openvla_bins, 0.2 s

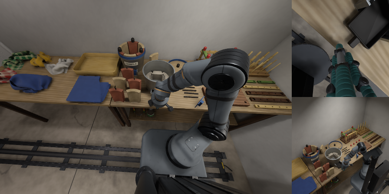R 84 66 731, 2 34 94, 5 -94 34, 19. Base. Camera 675, 0 -54 -84

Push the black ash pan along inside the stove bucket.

128 128 129 129 127 128 18 128 128 128
